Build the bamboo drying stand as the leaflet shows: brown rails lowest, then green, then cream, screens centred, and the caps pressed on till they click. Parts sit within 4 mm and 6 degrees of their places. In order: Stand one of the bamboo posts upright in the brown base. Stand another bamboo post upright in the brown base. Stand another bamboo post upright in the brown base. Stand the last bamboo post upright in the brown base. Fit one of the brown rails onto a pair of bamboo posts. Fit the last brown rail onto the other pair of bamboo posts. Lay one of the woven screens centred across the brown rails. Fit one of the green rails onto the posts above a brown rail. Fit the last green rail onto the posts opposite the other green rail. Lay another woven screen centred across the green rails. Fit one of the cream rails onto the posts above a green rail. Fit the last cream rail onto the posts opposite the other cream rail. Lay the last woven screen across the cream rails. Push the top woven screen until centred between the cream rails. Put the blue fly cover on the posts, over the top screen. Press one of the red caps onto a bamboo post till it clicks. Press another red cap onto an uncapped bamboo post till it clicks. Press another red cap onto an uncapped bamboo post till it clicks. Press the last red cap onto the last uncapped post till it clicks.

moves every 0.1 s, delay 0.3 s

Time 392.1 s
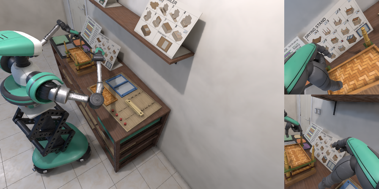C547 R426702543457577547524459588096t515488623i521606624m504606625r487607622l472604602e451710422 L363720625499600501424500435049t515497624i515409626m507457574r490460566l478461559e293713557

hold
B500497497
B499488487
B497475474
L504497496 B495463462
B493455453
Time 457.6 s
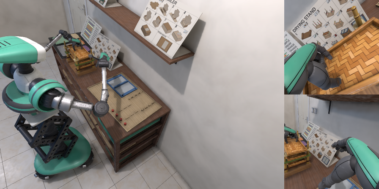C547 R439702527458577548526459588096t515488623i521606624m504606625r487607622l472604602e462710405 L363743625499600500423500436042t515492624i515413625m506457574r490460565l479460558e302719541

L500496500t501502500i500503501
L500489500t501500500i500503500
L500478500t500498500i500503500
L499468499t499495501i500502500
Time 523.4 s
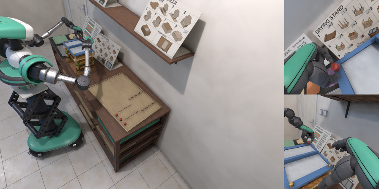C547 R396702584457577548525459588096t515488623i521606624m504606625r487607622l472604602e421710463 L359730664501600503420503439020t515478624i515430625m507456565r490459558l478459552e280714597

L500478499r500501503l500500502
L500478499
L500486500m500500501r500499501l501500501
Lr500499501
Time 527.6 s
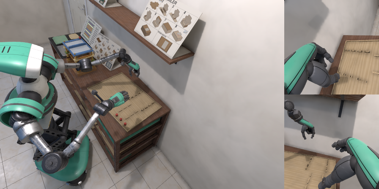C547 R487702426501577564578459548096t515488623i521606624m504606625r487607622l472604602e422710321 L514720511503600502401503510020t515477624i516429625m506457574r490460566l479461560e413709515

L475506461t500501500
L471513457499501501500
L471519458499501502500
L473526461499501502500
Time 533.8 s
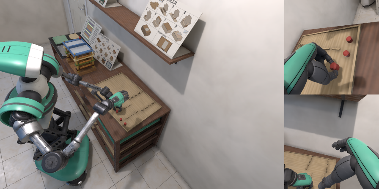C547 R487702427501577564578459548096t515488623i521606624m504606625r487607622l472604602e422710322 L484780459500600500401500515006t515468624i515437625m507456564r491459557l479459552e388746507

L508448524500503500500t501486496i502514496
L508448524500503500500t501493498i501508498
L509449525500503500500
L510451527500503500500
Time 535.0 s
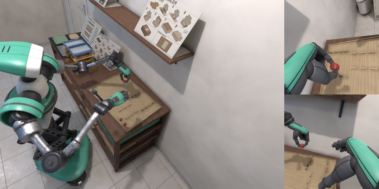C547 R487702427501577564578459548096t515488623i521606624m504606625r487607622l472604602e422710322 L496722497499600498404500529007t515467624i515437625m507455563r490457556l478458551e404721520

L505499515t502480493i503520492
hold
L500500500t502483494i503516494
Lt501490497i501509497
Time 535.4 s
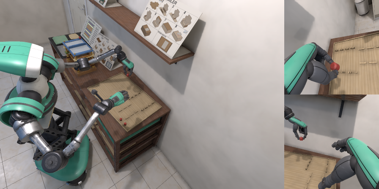C547 R487702427501577564578459548096t515488623i521606624m504606625r487607622l472604602e422710322 L501719512499600498406500535005t516467624i515438624m507455563r490457556l478458551e406713521

Lt501492498i501507498
hold
hold
hold
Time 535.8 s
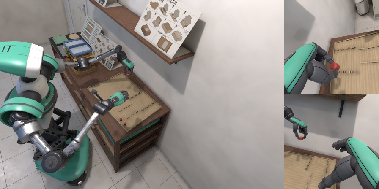C547 R487702427501577564578459548096t515488623i521606624m504606625r487607622l472604602e422710322 L501719513499600498406500535006t516467624i515438625m507455563r490457556l478458551e406712522

L500500500
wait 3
B500501503
B499504513
B497509528
B496514543
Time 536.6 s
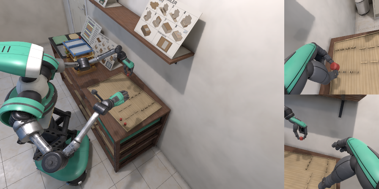C547 R487702427501577564578459548096t515488623i521606624m504606625r487607622l472604602e422710322 L501720513499600498406500535007t516468624i515437625m507455563r490457556l478458551e406713522

B494518556
B493521566
B492523573
B492524576
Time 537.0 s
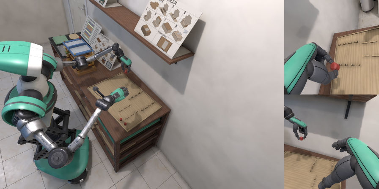C547 R485702439496577564574459553096t515488623i521606624m504606625r487607622l472604602e428710330 L493719525499600499404500528007t516468624i515437625m507455563r490457556l478458551e398712528

B492524576
B492523572
B493521565
B494517554
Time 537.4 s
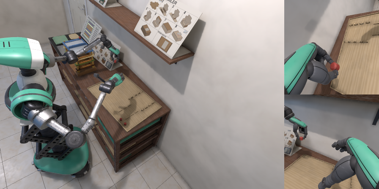C547 R476702469485577562564459565096t515488623i521606624m504606625r487607622l472604602e440710355 L469720556500600498401500511007t516468624i515437625m507455563r490457556l478458551e371712543

B496513542
B498508527
B500504513
B501504511
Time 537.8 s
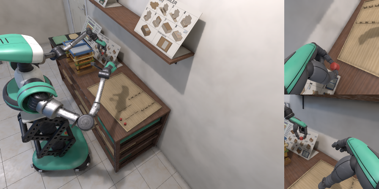C547 R459702501473577558550459577096t515488623i521606624m504606625r487607622l472604602e446710380 L435720585500600498400500491007t516468624i515437625m507455563r490457556l478458551e343713552

B502508522
B503513537
B503518551
B504522562
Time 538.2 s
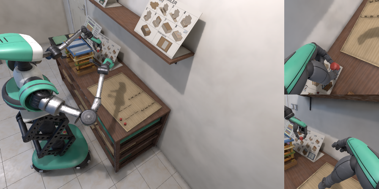C547 R452702511469577556544459580096t515488623i521606624m504606625r487607622l472604602e448710388 L422720593500600498401500484007t516468624i515437625m507455563r490457556l478458551e335713554

B504524570
B505525575
B505525576
B505525574
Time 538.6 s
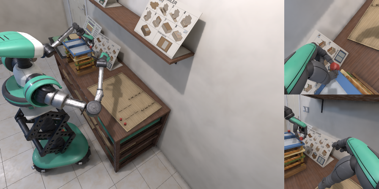C547 R438702532462577551533459585096t515488623i521606624m504606625r487607622l472604602e450710409 L397720609500600498404500471007t516468624i515437625m507455563r490457556l478458551e316712559

B504523567
B504520557
B503515545
B502510530
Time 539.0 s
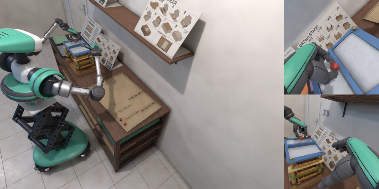C547 R415702558453577543516459590096t515488623i521606624m504606625r487607622l472604602e449710443 L360720626501600498412500453007t516468624i515437625m507455563r490457556l478458551e287713561

B501504514
hold
hold
hold
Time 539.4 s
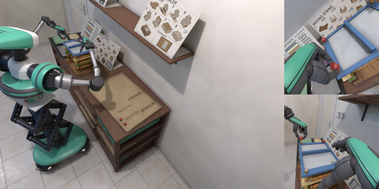C547 R390702575447577535502460591096t515488623i521606624m504606625r487607622l472604602e445710464 L326720634502600498420500440007t516468624i515437625m507455563r490457556l478458551e268713558

hold
hold
hold
hold
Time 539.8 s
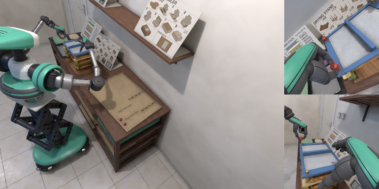C547 R391702575446577535501459591096t515488623i521606624m504606625r487607622l472604602e445710465 L326719633501600499421500439007t516468624i515437625m507455563r490457556l478458551e267713558

L501505504501500500500
L501511508503501500500
L501515507
L500514504
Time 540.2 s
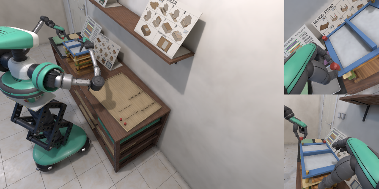C547 R390702576446577535501459591096t515488623i521606624m504606625r487607622l472604602e445710465 L325720634501600499421500439007t516468624i515437625m507455563r490457556l478458551e267713558

L500509501
L500503500
hold
hold
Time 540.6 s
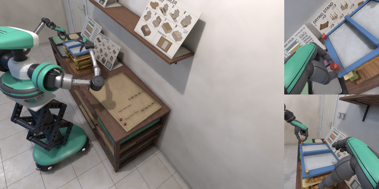C547 R390702576446577535501459591096t515488623i521606624m504606625r487607622l472604602e445710465 L326725636501600501420501440007t516468624i515437625m507455563r490457556l478458551e268714558

hold
hold
L499500500
L498499500
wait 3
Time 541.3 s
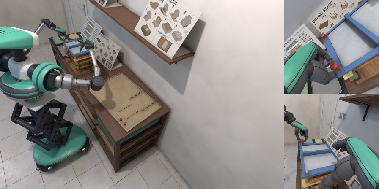C547 R390702576446577535501459591096t515488623i521606624m504606625r487607622l472604602e445710465 L326726636501600501420501440007t516468624i515437625m507455563r490457556l478458551e268715557

L500502500
L500505501501500499500
L500507501
L500506500
L500503500
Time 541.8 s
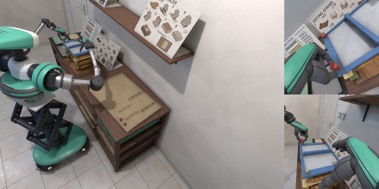C547 R390702576446577535501459591096t515488623i521606624m504606625r487607622l472604602e445710465 L325726637501600501420502440007t516468624i515437625m507455563r490457556l478458551e267715557

L500501500
hold
hold
L500502500
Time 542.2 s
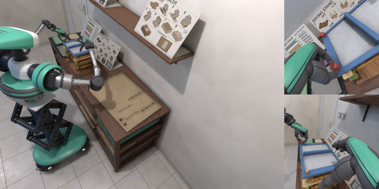C547 R390702576446577535501459591096t515488623i521606624m504606625r487607622l472604602e445710465 L325728637502600502420503440007t516468624i515437625m507455563r490457556l478458551e267716557

L500505500
L500506500
L500506499
Lt501490497i501509498
Lt502488496i502511497
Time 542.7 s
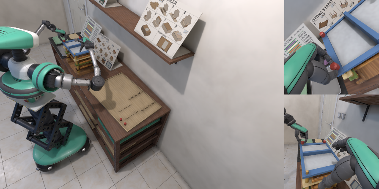C547 R390702576446577535501459591096t515488623i521606624m504606625r487607622l472604602e445710465 L325729637502600502420503440007t516468624i515437625m507455563r490457556l478458551e267717557

L499501500t501486495i502514496
L500499501t502484495i503516495
L500497501t502483494i503518494
L500495500t502485495i503516495
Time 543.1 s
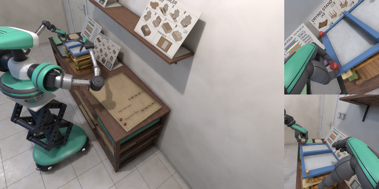C547 R390702575446577535501459591096t515488623i521606624m504606625r487607622l472604602e445710465 L326730637502600502420503440006t516467624i515437625m507455563r490457556l478458551e266717556

Lt501491498i501509498
Lt501489497i502511497
Lt501486495i502513495
Lt501484494i502516494
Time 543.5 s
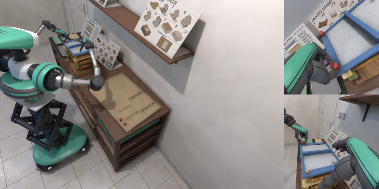C547 R390702576446577535501459591096t515488623i521606624m504606625r487607622l472604602e445710465 L325730637502600502420503440005t516467624i516438625m507455563r490457556l478458551e267717557

Lt501481493i502517493
Lt502480493i503519493
L500498499
L500500499t502479492i503520493
L500501499t502484495i503515495
